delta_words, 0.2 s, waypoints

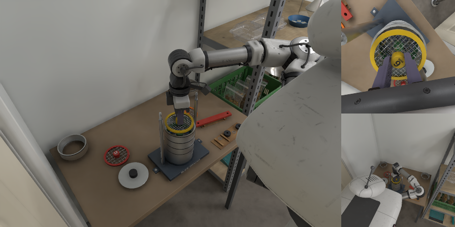R 23 596 615, 0 100 -1, 12 -1 -99, 24. Base. Camera 809, -1 68 73, 100 2 0

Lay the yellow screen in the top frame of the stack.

R right 2 down 20 near 2 tipleft 2 close 24 B500500500
